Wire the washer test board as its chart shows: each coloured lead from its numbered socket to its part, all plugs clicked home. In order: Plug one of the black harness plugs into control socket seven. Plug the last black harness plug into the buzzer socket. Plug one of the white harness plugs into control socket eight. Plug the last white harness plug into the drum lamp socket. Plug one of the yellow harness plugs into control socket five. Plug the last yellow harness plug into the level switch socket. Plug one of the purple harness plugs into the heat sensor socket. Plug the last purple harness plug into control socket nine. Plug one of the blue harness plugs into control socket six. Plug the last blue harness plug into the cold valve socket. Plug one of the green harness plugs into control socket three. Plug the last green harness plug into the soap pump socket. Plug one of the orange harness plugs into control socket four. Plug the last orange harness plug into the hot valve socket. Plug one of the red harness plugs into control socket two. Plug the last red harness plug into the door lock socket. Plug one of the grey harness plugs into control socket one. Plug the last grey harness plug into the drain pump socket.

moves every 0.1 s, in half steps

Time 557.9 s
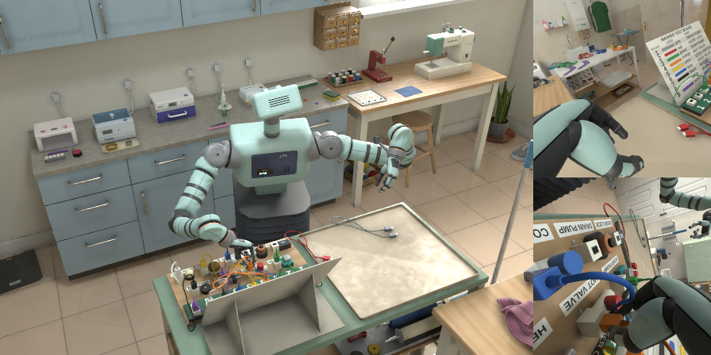C533 R476813589524589460590495544004t512529604i513554605m506538552e408809645 L594769641450586492484500599016t513481605i512441605m505464562e631785716

Rt502509498i502488497
R497494503t501508498i501490497
Rt501507498i501491498
Ri501492498
Rt501505499i501494499
Rt500502500i500498500
Rt500499500i500500499
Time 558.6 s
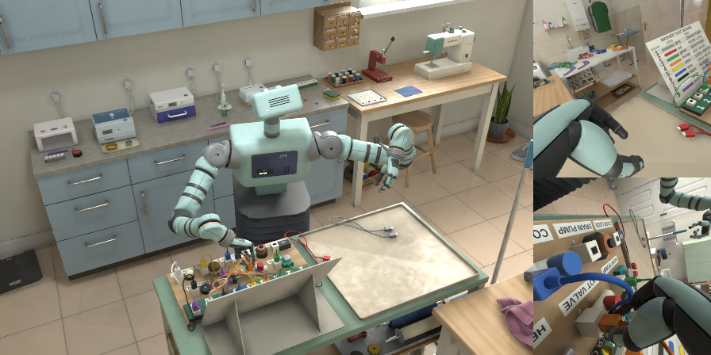C533 R476813589524589460590495544007t512527605i513555606m506538552e408808645 L594769641450586492484500599016t513481605i512441605m505464562e631785717

Rt500499500i500501500
Rt500498500i500501500
Rt500497500i500502500
Rt500494500i500505500m500500502
R499498502i500504500m500499505
Rt501496500i500501500
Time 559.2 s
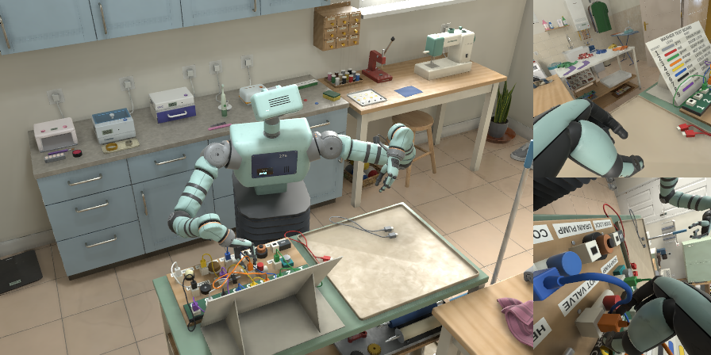C533 R476812589524589460590495544014t512522605i513560606m506537555e408808645 L594769641450586492484500599016t513481605i512441605m505464562e631785717

Ri500499499m499500505
Rm499500505
hold
Rm500500503
hold
R498494504
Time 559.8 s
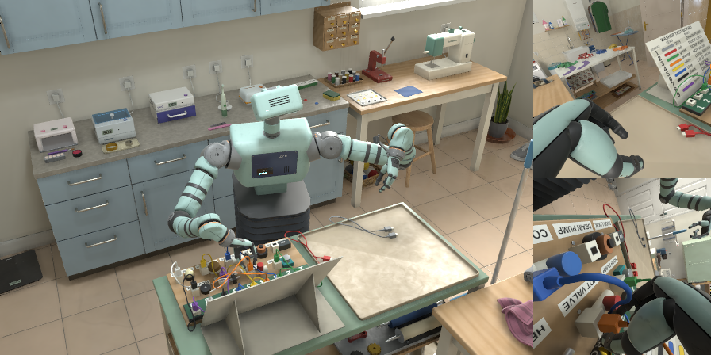C533 R476812589524589460590495544015t513520605i513559605m505537562e408808645 L594769641450586492484500599016t513481605i512441605m505464562e631785717

R495474513502502501500m500500501
R492452523504508502500
R500446530511522505500
R511450531519534506500
R522466525526540506500
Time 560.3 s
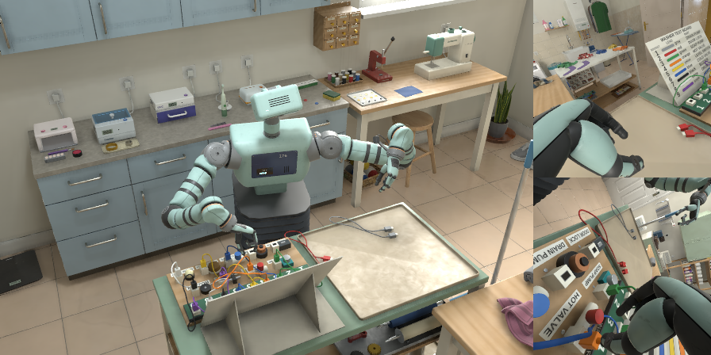C533 R476801596513593466597495524015t513520605i513559605m505537562e403800643 L593769641450586492484500599016t513481605i512441605m505464562e631785717

R532484518528544505500e510474481
R536494513528546501500e518484484
R537496511527546498500e517484485
R536496513528544496500e517484485
R537498516528544495500e519488486
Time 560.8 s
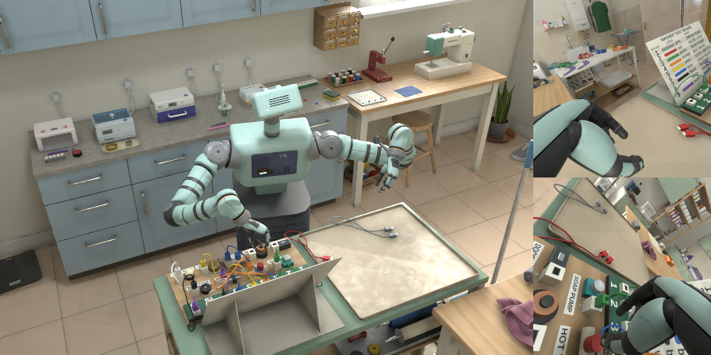C533 R487801600503599490598495480015t513520605i513559605m505537562e406794639 L594769641450586492484500599016t513481605i512441605m505464562e630785717

R539498516526546494500e519490486
R539498515525546491500
R539498515525544487500
R539496516523544486500
R537498516522546483500
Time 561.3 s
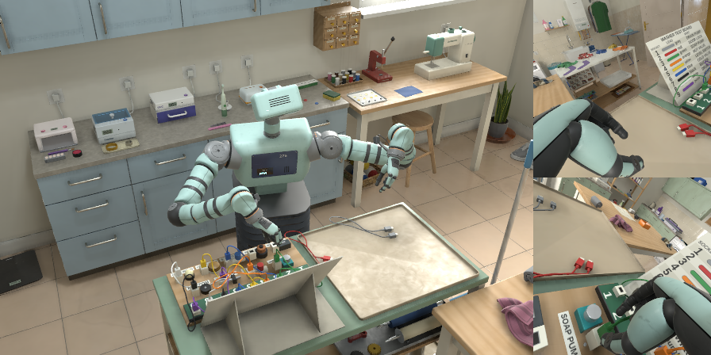C533 R498801604513599511580496440015t513520605i513559605m505537562e411791636 L594769641450586492484500599016t513481605i512441605m505464562e631785717

R537498516521546481500
R538498518519544480500e520516498
R538500518517544479500
R540502519516544477500
R537502520515544476500
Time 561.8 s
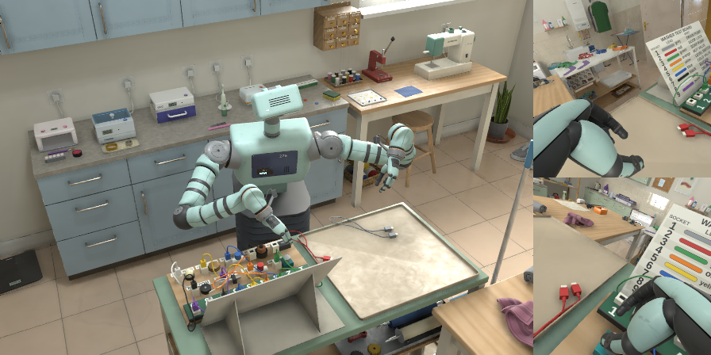C533 R510801609538591517546497411015t513520605i513559605m505537562e416795635 L594769641450586492484500599016t513481605i512441605m505464562e630785717

R537504520513546475500
R537506520511546474500
R537510520507544473500
R539514521505544472500e546556515
R538522523503546473500
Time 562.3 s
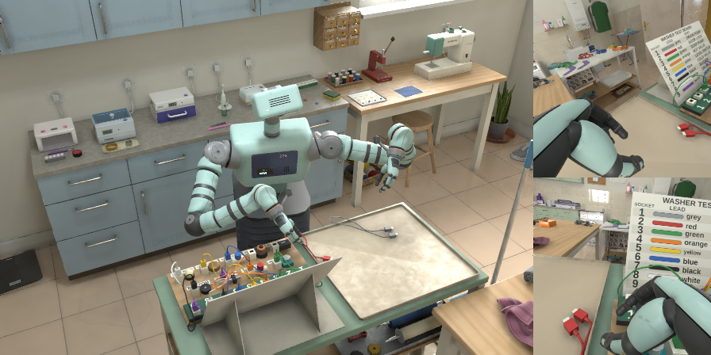C533 R522804613564577502504498400016t513520605i513559605m505537562e425805637 L594769641450586492484500599016t513481605i512441605m505464562e631785717

R539528521501546472500
R542542518498542473500
R544554514496536479500
R538554507495524485500
R528546501497512492500
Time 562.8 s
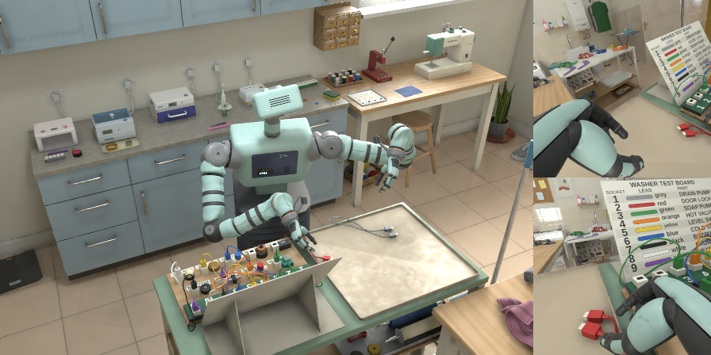C533 R534817616575563478473499404016t513520605i513559605m505537562e439821647 L594769641450586492484500599016t513481605i512441605m505464562e631785716

R513526501
R502508501
hold
hold
R507504494t500502500i500499500
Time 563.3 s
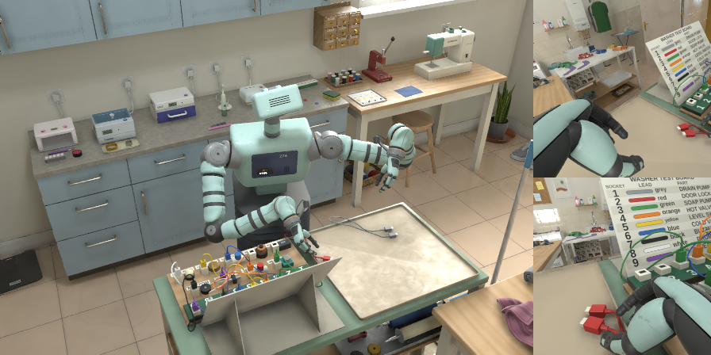C533 R535819615575562477472499404015t513520605i513559605m505537562e440822648 L594769641450586492484500599016t513481605i512441605m505464562e631785716

R514512487t500504499i500498500
R517516485t500508498i500494499m500500498
R515514485498498499500t500501500i500501500m501500500
R515514489t500503500i500497500m500500499
R518514494t500496501i500501501m500500501
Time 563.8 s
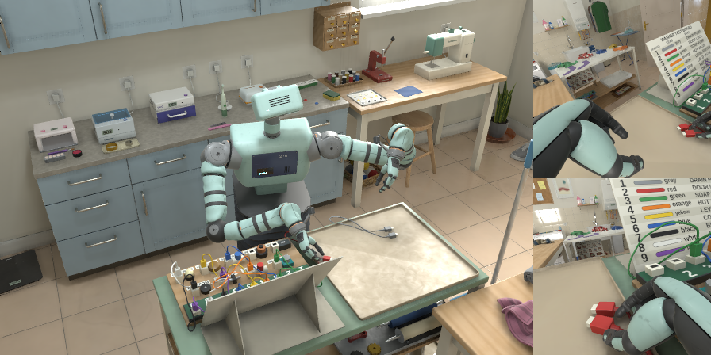C533 R541824611575562478473498404009t513525604i513556605m505537562e443821647 L594769641450586492484500599016t513481605i512441605m505464562e631785716

R514510497
R509506499
R503502499
Rt499499500
R500502500i499500500
Rt499502500i500497500
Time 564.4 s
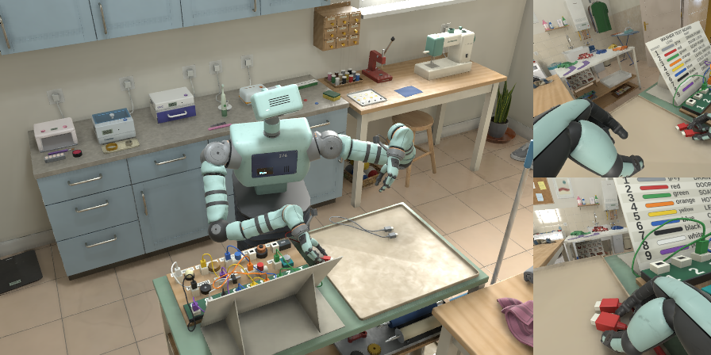C533 R543826611575562477473498404012t514522604i513557606m505536562e445821647 L593769642450586491484500599016t513481605i512441605m505464562e630785716

Rt499504500i500494500
Ri500494500
Rt499504500i500493500
Rt499501500i500497499
Rt499505498i501493497m500500499
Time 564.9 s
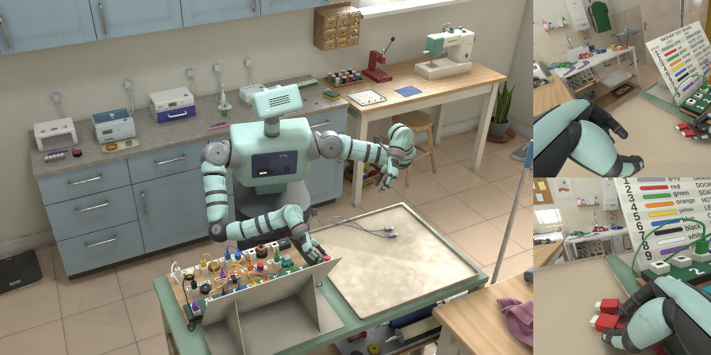C533 R543825611575562477473498404008t514524605i513552606m505536562e445821647 L594769641450586492484500599016t513481605i512441605m505464562e630785716

Rt500510497i502489496m500500497
Rt500513496i502488496
Rm500500497
R499498502m500500497
R501490503t500512497
